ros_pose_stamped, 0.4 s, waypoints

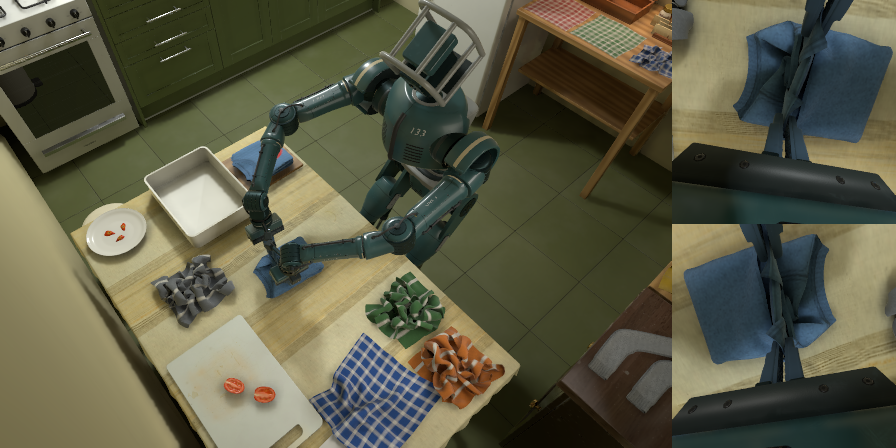R 583 -74 809, 2 26 -97, 100 -8 0, 5. L 601 44 808, -2 -24 -97, -100 8 0, 5. Base. Camera 952 732 2180, -36 -45 -82, -79 61 1
right_pose: {position: {x: 0.5827, y: -0.0743, z: 0.8092}, orientation: {x: -0.727, y: -0.674, z: -0.097, w: 0.089}}
right_gripper: {position: 0.0049}
left_pose: {position: {x: 0.6007, y: 0.0444, z: 0.8084}, orientation: {x: 0.674, y: -0.729, z: 0.084, w: 0.088}}
left_gripper: {position: 0.0055}
base: {forward: 0.0000, left: 0.0000, turn_left: 0.000}

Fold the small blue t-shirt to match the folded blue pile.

right_pose: {position: {x: 0.6003, y: -0.0751, z: 0.8083}, orientation: {x: -0.728, y: -0.672, z: -0.111, w: 0.075}}
right_gripper: {position: 0.0044}
left_pose: {position: {x: 0.6190, y: 0.0436, z: 0.8073}, orientation: {x: 0.676, y: -0.727, z: 0.096, w: 0.076}}
left_gripper: {position: 0.0049}
